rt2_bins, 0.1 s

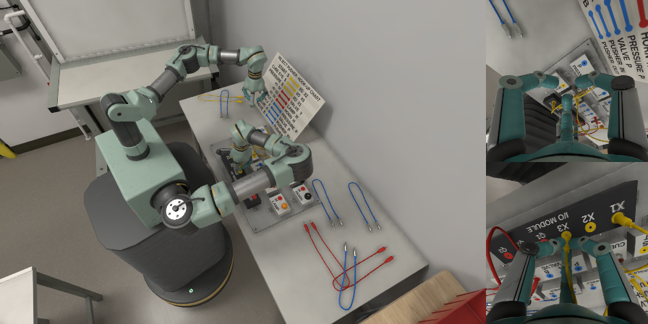R 378 -23 68, -2 2 -100, 87 49 -1, 6, tips 0 -11 145, 8 6 144, -10 5 145. L 595 180 186, 0 0 -100, 96 -28 0, 28, tips 0 22 133, 19 -11 132, -19 -11 132. Base. Camera 9 -564 1044, 33 47 -82, 82 -58 0

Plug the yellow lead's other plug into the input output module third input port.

0 128 128 126 128 128 128 214 128 128 128 128 128 128 128 128 128 128 128 128 128 128 128 203 128 128 128 128 128 128 128 128 128 128 128 128
